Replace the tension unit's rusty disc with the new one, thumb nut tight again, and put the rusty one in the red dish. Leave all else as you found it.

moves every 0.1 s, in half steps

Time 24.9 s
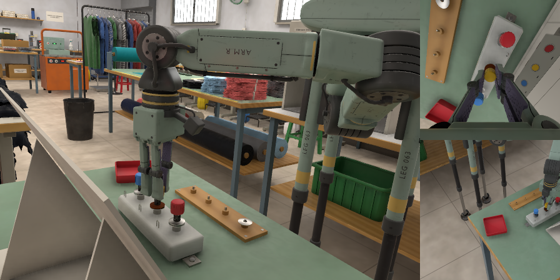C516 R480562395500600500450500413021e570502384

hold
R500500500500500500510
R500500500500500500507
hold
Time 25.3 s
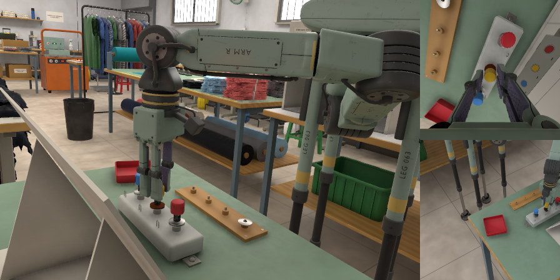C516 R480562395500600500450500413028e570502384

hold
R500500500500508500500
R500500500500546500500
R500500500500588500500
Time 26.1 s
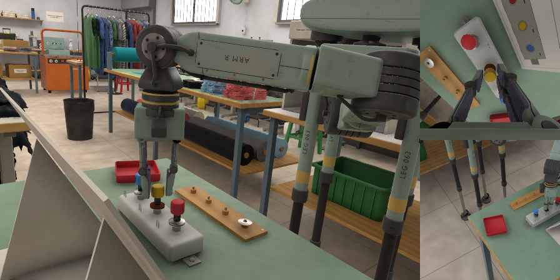C516 R480561395500600500400500499028e569509382

R500500500500614500500
R501502498500614500500
R501500498500614500500
R500500500500612500500
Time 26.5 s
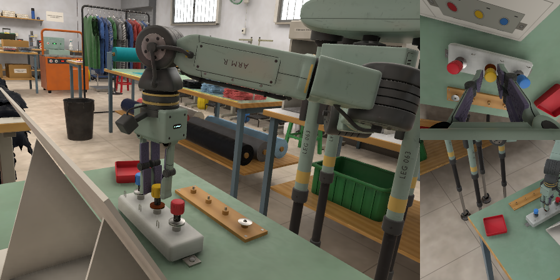C516 R480562395500600500424500565028e569513381

R497500501499614502500
R499500502500614500500
R500500500500614500500
R500500500500616500500e498504499
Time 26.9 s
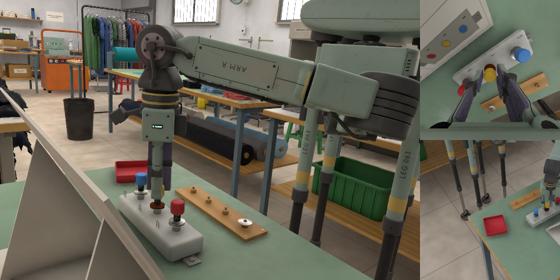C516 R480561395500600500506500600028e568516380

R500502500500614500500e502494501
R500500500500614500500
R500500500500614500500
R498500499500616500500
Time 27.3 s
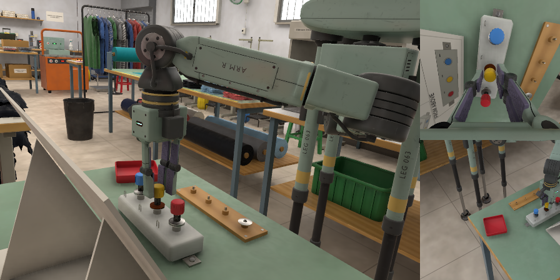C516 R480561395500600500577500563028e568517380

R500500500500612500500e502492501
R500500500500614500500
R500500500500612500500
R499502502500614500500
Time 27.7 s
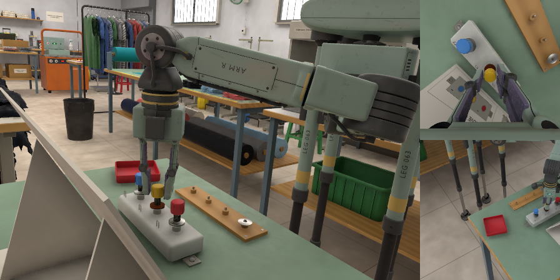C516 R480562395500600500599500487028e567517380

R500500500500614500500e500502500
R500498500500616500500e505482503
R501498498500614500500
R500500500500606500500
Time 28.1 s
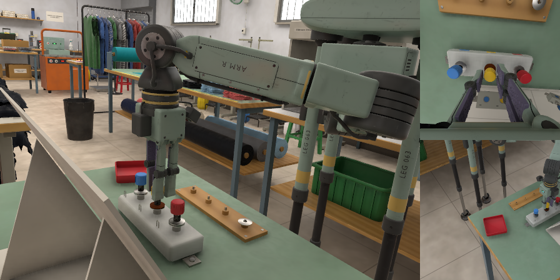C516 R480561395500600500559500419028e568516380

R500502500500568500500
R500502500500530500500
hold
R500498500500500500487
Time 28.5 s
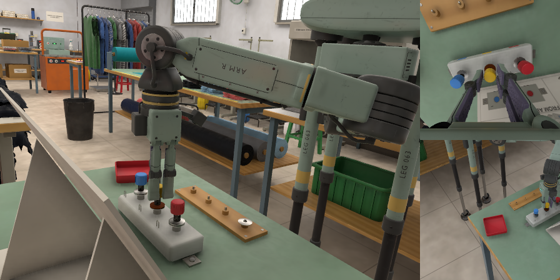C516 R480562395500600500539500408028e567517380

hold
hold
hold
hold
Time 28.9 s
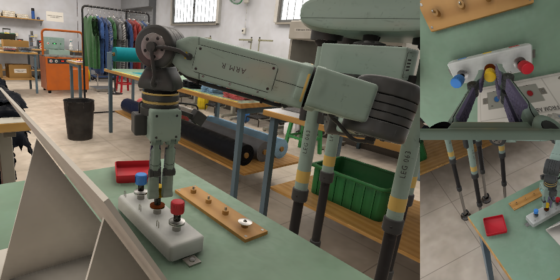C516 R480561395500600500539500408021e567517380

hold
R500500500500492500494
R500500500500454500500
R500500500500412500500
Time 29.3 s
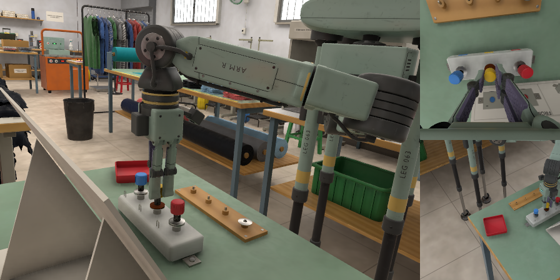C516 R480561395500600500551500414021e567517380

R500500500500390500500
R500500500500386500500
R500500500500384500500
R500500500500384500500
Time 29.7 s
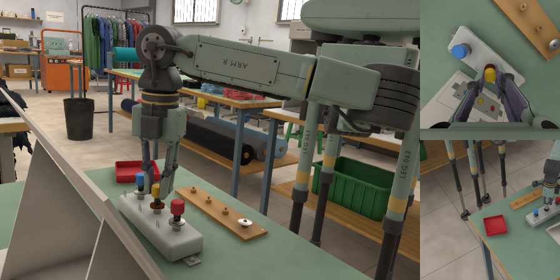C516 R480561395500600500599500488021e568513381

R500500500500384500500
R500500500500388500500
R500500500500386500500
R500500500500384500500
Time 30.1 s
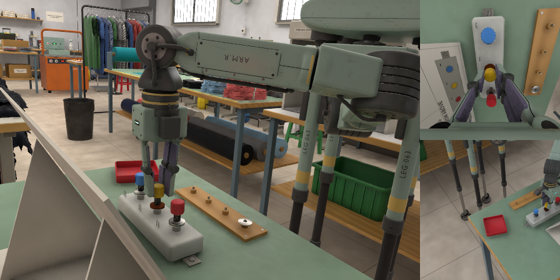C516 R480561395500600500577500564021e569509382

R500500500500386500500
R500500500500388500500
R500500500500386500500e503490504
R500500500500384500500
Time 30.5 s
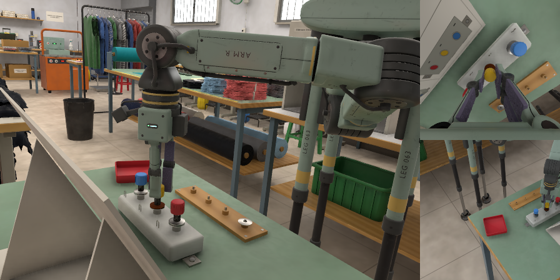C516 R480561395500600500506500600021e570504383

R500500500500386500500e500490504
R500500500500386500500e499506497
R500500500500384500500
R500500500500386500500e500498500
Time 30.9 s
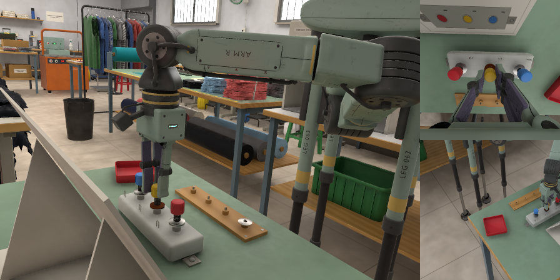C516 R480561395500600500431500573021e570504383

R500500500500386500500e499508497
R500500500500384500500
R500500500500384500500e501494503
R500500500500386500500e498506499
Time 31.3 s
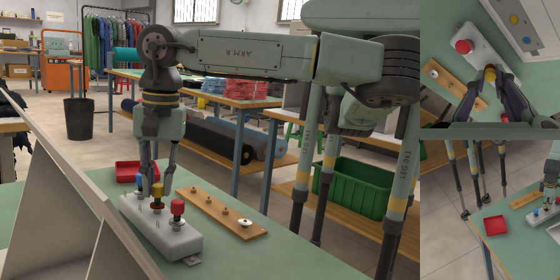C516 R480561395500600500400500499021e570503383

R500500500500386500500
R500500500500384500500
R500500500500386500500
R500500500500392500500e500476509
